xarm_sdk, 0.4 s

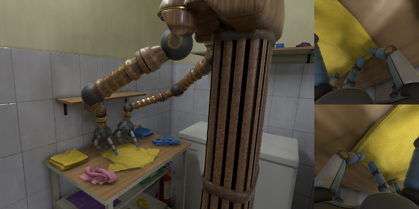R 730 -107 32, 5 10 -99, 5 99 11, 20, tips 0 -20 179, 146 0 158, 0 20 179, -146 0 157. L 755 71 31, 6 -11 -99, 9 99 -10, 20, tips 0 20 179, 146 0 158, 0 -20 179, -146 0 158. Base. Camera -284 890 592, 57 -81 -17, -82 -58 3
right.set_servo_cartesian([729.5, -107.0, 32.0, 173.9, 2.8, 176.9])
right.set_gripper_position(86)
right.move_thumb(0.0, -19.7, 178.8)
right.move_index(146.0, -0.1, 157.5)
right.move_middle(-0.1, 19.7, 178.6)
right.move_ring(-146.1, -0.1, 157.1)
left.set_servo_cartesian([755.1, 71.2, 31.4, -174.0, 3.7, 175.4])
left.set_gripper_position(88)
left.move_thumb(0.0, 20.1, 179.0)
left.move_index(145.6, 0.0, 157.7)
left.move_middle(0.3, -19.8, 178.6)
left.move_ring(-145.8, -0.1, 157.7)
base.move(0.0, 0.0, 0.0)

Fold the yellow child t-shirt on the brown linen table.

right.set_servo_cartesian([730.9, -107.3, 30.4, 174.0, 2.8, 176.9])
right.move_thumb(0.0, -20.0, 179.4)
right.move_index(145.9, -0.1, 157.6)
right.move_middle(-0.1, 19.3, 178.7)
right.move_ring(-146.2, 0.0, 157.0)
left.set_servo_cartesian([755.2, 71.0, 30.4, -174.0, 3.7, 175.4])
left.set_gripper_position(89)
left.move_thumb(0.0, 20.0, 179.2)
left.move_index(145.9, 0.0, 157.4)
left.move_middle(0.3, -20.2, 178.7)
left.move_ring(-146.5, -0.1, 157.6)
base.move(0.2, 0.0, 0.0)
